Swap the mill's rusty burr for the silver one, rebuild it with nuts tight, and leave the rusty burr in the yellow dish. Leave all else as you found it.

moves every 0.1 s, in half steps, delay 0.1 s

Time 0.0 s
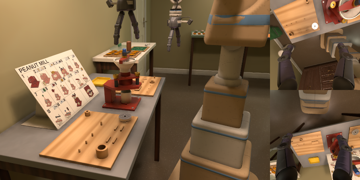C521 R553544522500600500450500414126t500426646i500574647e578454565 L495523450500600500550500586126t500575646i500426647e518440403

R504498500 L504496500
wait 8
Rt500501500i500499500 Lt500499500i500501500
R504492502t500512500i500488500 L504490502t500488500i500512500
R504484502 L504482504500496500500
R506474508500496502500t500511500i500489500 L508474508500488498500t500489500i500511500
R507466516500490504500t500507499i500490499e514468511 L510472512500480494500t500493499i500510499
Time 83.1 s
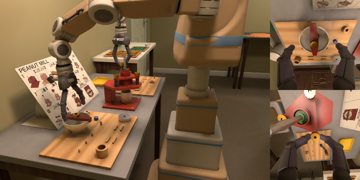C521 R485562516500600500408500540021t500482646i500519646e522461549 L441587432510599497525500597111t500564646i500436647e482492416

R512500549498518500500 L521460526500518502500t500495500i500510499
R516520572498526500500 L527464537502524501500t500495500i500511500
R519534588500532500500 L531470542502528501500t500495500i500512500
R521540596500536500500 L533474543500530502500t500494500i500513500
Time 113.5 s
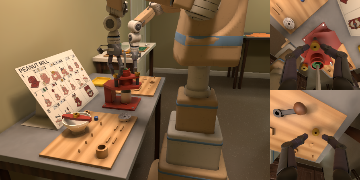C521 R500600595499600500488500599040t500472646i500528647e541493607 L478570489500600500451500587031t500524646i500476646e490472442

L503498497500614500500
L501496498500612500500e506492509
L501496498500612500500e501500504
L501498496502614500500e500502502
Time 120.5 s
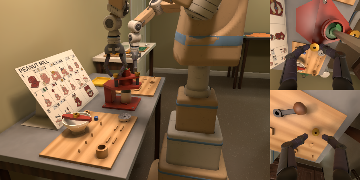C521 R500600595499600500488500599040t500472646i500528647e541493607 L478570489500600500599500510025t500520646i500478647e493467445

L501498496500400500500t500495498i500511497
L501498498500390500500t500494498i500510497
L503498497500390500500t500492497i500511496
L503498497500388500500t500491496i500513495
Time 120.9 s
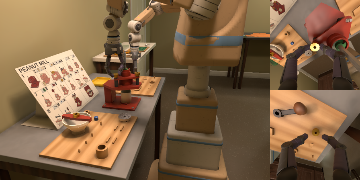C521 R500600595499600500488500599040t500472646i500528647e541493607 L478570489500600500564500577021t500519646i500481646e490471442

L501496498500386500500t500490496i500516494
L501496498500386500500t500489495i500517493
L503496497500388500500t500488495i500518493
L503496497500388500500t500487495i500519493
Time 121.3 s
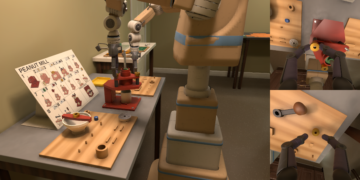C521 R500600595499600500488500599040t500472646i500528647e541493607 L478570489500600500486500599021t500519645i500481646e488477440

L503496497500386500500
L503496497500388500500e499512502
L503496497500388500500e504496507
L503496497500390500500
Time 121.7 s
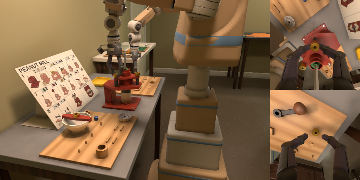C521 R500600595499600500488500599040t500472646i500528647e541493607 L478570489500600500417500555020t500519645i500482646e487479440

L504496499500390500500e501502504
L501496498500388500500
L503496497500396500500e500500502
L503498497502434500500
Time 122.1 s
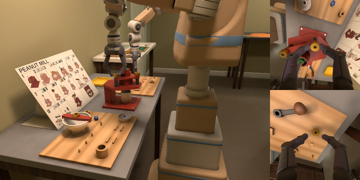C521 R500600595499600500488500599040t500472646i500528647e541493607 L478570489500600500402500478020t500519645i500482646e487480440

L501496498500476500500
Lt500491497i500512496
L503498497500500500500t500492498i500510497
Lt500495498i500507498
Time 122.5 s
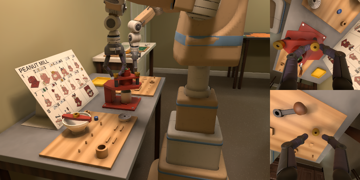C521 R500600595499600500488500599040t500472646i500528647e541493607 L478570489500600500405500468021t500519646i500482646e487480440

Lt500494498
Lt500495499i500505499
L501498498500502500500t500498500i500502500
L501498498500508500500t500501500i500499500e503494505
L501498498500526500500t500503500i500497500
L503498497500548500500t500504500i500496500
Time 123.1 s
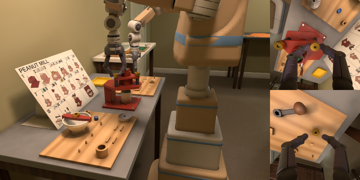C521 R500600595499600500488500599040t500472646i500528647e541493607 L478570489500600500404500473024t500521646i500480647e488478440

L501496498500576500500
L501496498502600500500
L501498498502612501500t500501500
L503498497500614502500i500499500
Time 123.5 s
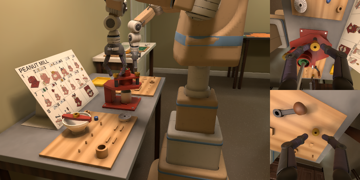C521 R500600595499600500488500599040t500472646i500528647e541493607 L478570489500600500410500543031t500524646i500477647e489475441

L501496498500612500500i500499500e514474515
L501498498500612500500
L503498497500612502500
L503496495500610502500e506490509
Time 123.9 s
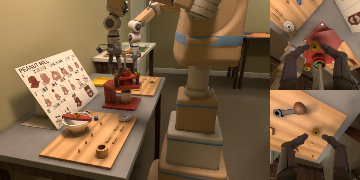C521 R500600595499600500488500599040t500472646i500528647e541493607 L478570489500600500460500592032t500525646i500476647e492469443

L501496498500614500500
L501498498500612500500e500502502
L501498498500614500500e498508499
L501498496500612500500e498506499
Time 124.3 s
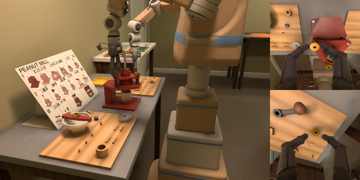C521 R500600595499600500488500599040t500472646i500528647e541493607 L478570489500600500551500586032t500525646i500476647e492469444

L501498498500612500500
L503498497500614500500t500501500e506494509
L503498497500612500500
L501498498500606500500
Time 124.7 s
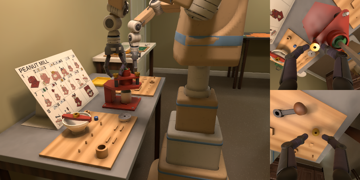C521 R500600595499600500488500599040t500472646i500528647e541493607 L478570489500600500595500530032t500525646i500476647e493467445

L501496498502566500500
L501496498502526500500
hold
hold
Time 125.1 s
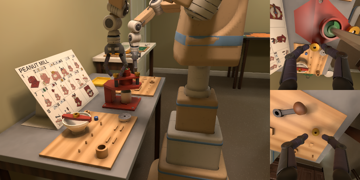C521 R500600595499600500488500599040t500472646i500528647e541493607 L478570489500600500600500490033t500525646i500476647e494465445

L501498498500498500500t500495500i500505500
hold
L501498498500496502500t500495500i500505500
L503498497500492502500t500495500i500501500
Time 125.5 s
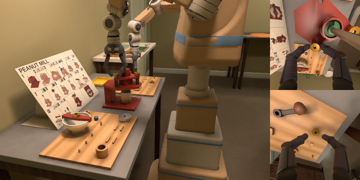C521 R500600595499600500488500599040t500472646i500528647e541493607 L478570489500600500600500492025t500521646i500479647e494465446

L503498497500474500500t500497499i500506498
L501498498500452500500t500492497i500514495
L501498496500422500500t500488495i500523491
L501498496500400500500t500487495
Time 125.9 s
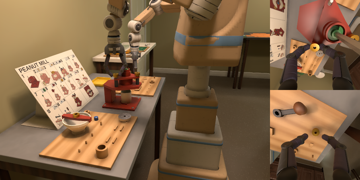C521 R500600595499600500488500599040t500472646i500528647e541493607 L478570489500600500596500527023t500520646i500480646e493467444

L503496497500390500500t500486494i500522491
L503496497500390500500t500486495
L503496497500390500500
L503496497500390500500
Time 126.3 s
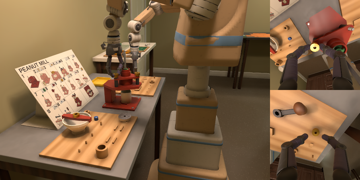C521 R500600595499600500488500599040t500472646i500528647e541493607 L478570489500600500546500589022t500519646i500481646e490472442

L503496497502388500500
L505496497502386500500
L505496497500386500500
L504496499500388498500e497520503
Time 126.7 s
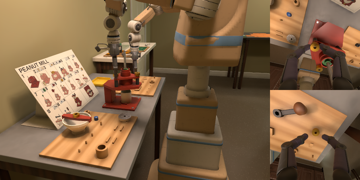C521 R500600595499600500488500599040t500472646i500528647e541493607 L478570489500600500465500594022t500520646i500481646e488478440

L504496499500388498500
L504496499500388500500e501506506
L504496499500388500500e504496507
L504496499500388500500
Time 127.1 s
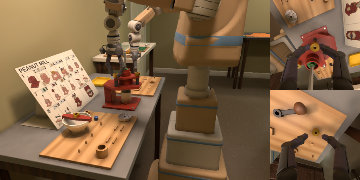C521 R500600595499600500488500599040t500472646i500528647e541493607 L478570489500600500407500538022t500520646i500481646e488479440

L504496499500388500500e501502504
L504496499502396500500
L504494499500434500500
L501492498500476500500
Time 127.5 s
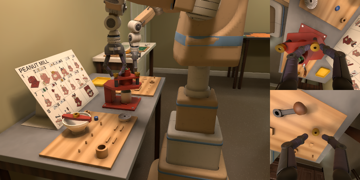C521 R500600595499600500488500599040t500472646i500528647e541493607 L478570489500600500405500470022t500520646i500481646e487480439

hold
hold
hold
L501486498i500520492e505482505
L503476497e507472504
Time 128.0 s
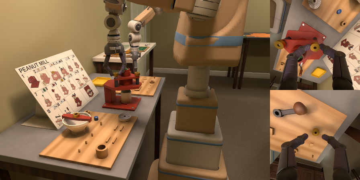C521 R500600595499600500488500599040t500472646i500528647e541493607 L478569489500600500405500468022t500520646i500481646e488478440

L503472497e507474502
L503474497i500519493e507478502
L501482498
hold
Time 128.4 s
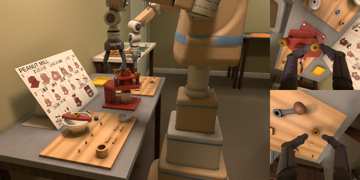C521 R500600595499600500488500599040t500472646i500528647e541493607 L478564489500600500405500468022t500520646i500481646e489473439

hold
hold
L501486494
L497476488500502500500
